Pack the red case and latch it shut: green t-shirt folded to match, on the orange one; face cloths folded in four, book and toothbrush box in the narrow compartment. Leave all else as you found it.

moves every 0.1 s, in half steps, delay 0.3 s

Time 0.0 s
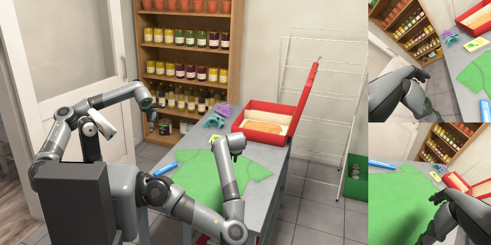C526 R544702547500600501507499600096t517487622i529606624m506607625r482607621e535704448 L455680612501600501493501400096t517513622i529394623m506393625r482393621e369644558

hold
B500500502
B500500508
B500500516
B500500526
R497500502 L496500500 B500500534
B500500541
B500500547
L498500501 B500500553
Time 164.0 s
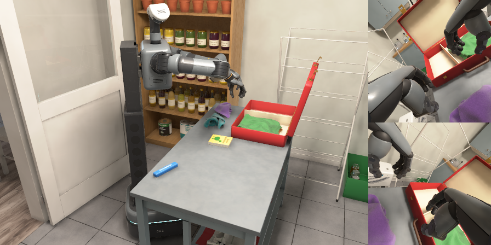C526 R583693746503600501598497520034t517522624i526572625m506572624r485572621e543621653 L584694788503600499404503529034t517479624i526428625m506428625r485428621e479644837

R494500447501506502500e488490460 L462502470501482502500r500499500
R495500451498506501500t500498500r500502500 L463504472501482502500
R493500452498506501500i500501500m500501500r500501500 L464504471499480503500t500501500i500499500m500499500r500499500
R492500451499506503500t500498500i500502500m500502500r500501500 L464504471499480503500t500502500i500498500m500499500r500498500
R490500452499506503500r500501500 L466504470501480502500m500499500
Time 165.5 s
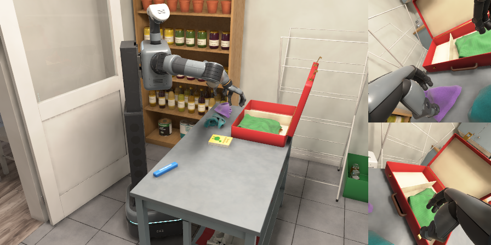C526 R575692709500600500600500503046t516516624i526578625m506578625r485578621e531615623 L557698765500600500403500476045t517484624i526422625m506422625r485422621e474662828

R483500466498506501500 L473520472501480502500
R481500467498506501500 L474522474501480502500
R482502469500508500500 L475524473500478500500
R482504469500508500500 L475526473500478500500
R480502470500506500500 L476528475500480500500
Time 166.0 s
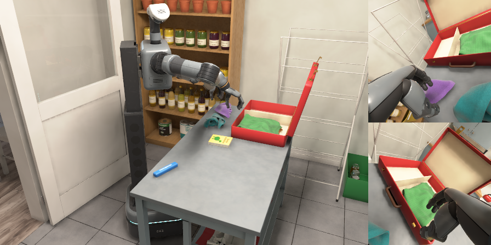C526 R570693699500600500600500498046t516516624i526578625m506578625r485578621e525614616 L550702757500600500409500458045t517484624i526422625m506422625r485422621e475669820

R479502471500506500500 L476528475500480500500
R478502474500508500500 L478530474500478500500
R479502475500508500500 L479530475498478501500e500520464
R480504477499506503500e484490486 L480530477498480501500
R487502484e489490490 L489518486500488500500
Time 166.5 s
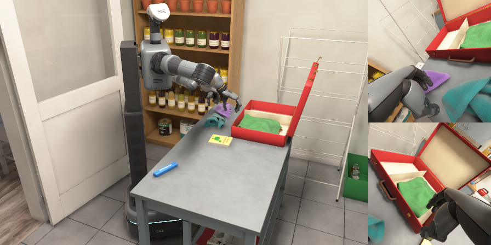C526 R565693691500600500600500491046t516516624i526578625m506578625r485578621e519613610 L543709750500600500419500441045t517484624i526422625m506422625r485422621e475677811

Re496496498
L500500500
hold
L499500498502500499500
L493506493509502492500
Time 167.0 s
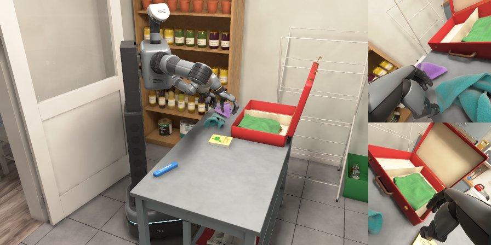C526 R561694686499600500599501487046t516516624i526578625m506578625r485578621e515612607 L539715746500600500428500430045t517484624i526422625m506422625r485422621e474681804

L485510488515506483500
L484512486517506479500
L485514488516506480500
L488516489515506483500e494506487
L489516490515504483500e482512483
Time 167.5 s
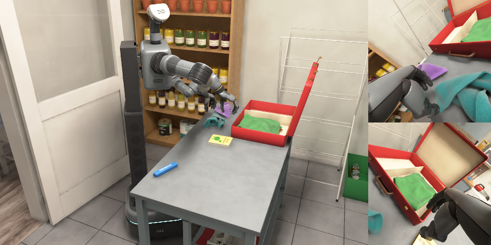C526 R562694686499600500599501487046t516516624i526578625m506578625r485578621e515612607 L538716744506600506427509432045t517484624i526422625m506422625r485422621e475681804

L489516490514504484500e474514479
L490516492512504485500e474514481
L494516494510502486500e477512484
L495516496511502488500e483510485
L496518498510500489500e485508488
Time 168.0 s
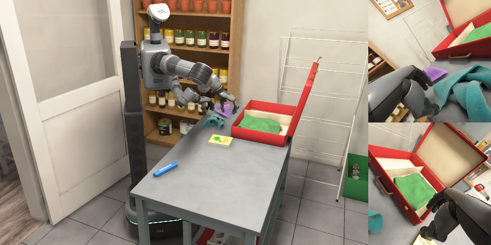C526 R562694686499600500599501487046t516516624i526578625m506578625r485578621e515612607 L536720742523595520427531439045t517484624i526422625m506422625r485422621e472683800

L499520498508500490500e485508488
L500522500506500491500e485506488
L499522498506500491500e485506488
L499518498505500492500e486506490
L500514500e485506491
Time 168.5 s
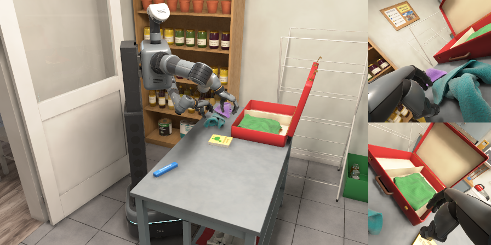C526 R562694686499600500599501487046t516516624i526578625m506578625r485578621e515612607 L535724741534590529431544443045t517484624i526422625m506422625r485422621e467686796

L503510505e485504495
L507506507e486502497
L511504510e489502498
L514502510e491502501
L510500508502500499500e496502500
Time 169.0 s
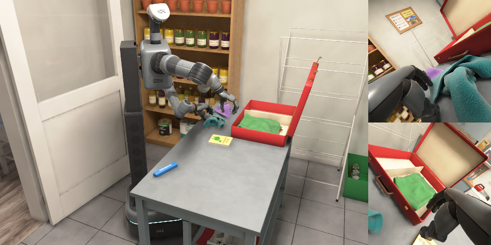C526 R562694686499600500599501487046t516516624i526578625m506578625r485578621e515612607 L535729741538587532433549445045t517484624i526422625m506422625r485422621e464687793

hold
L500500500
hold
hold
hold
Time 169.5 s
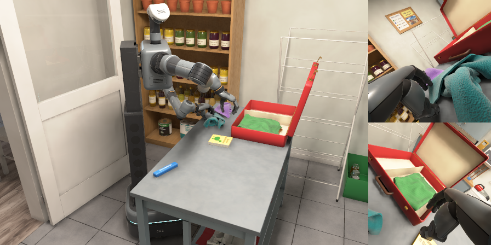C526 R562694686499600500599501487046t516516624i526578625m506578625r485578621e515612607 L537729743538587532433550445045t517484624i526422625m506422625r485422621e462688793

hold
L499500498
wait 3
L504500502t500499500i500501500m500501500r500501500
L508502505r500502500
L510502505t500498500i500502500m500502500
L508500505t500499500i500501500m500501500r500502500
L507500503t501495499i500503499m500502499r501506500
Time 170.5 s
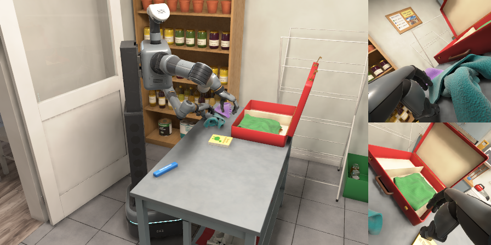C526 R562694686499600500599501487046t516516624i526578625m506578625r485578621e515612607 L538729743538587532433550445045t517484624i526422625m506422625r485422621e462688793

L504500502t500499500i500501500m500501500r500501500
L503500501m500501500
Lt500499500i500502500m500502500r500500501
Lt500495499r500505500
L500500500t500498500i500502500m500502500r500502500
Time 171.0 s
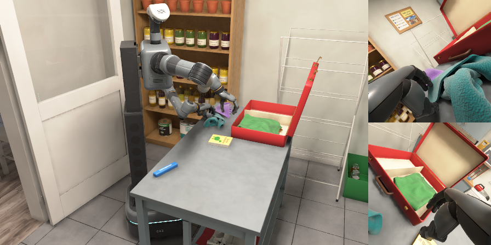C526 R562694686499600500599501487046t516516624i526578625m506578625r485578621e515612607 L539729744538587532433550445039t517480623i526425624m506425624r485427621e462688793

Lt500495500i500502500r500505500
L500502500t501484497i499509499m500505499
Lt502473492i499515496m500509497r500504500
Lt502478493i499513497r500504500
Lt501492498i500506499m500505500r500505500
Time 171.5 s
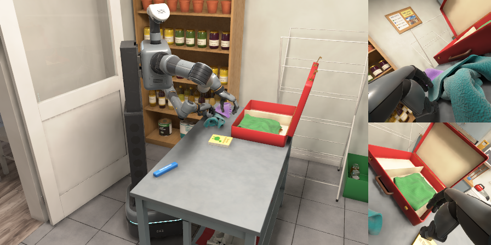C526 R562694686499600500599501487046t516516624i526578625m506578625r485578621e515612607 L540730744538587532433550445032t517477623i526428625m506427625r485430621e463688793

Lt500504502i500500501r500505500
Lt500505503r500504500
Lt499506503i500499501m500501501r500504500
Lt499503502i500500501
Lt499510503i500496502m500500501r500497500
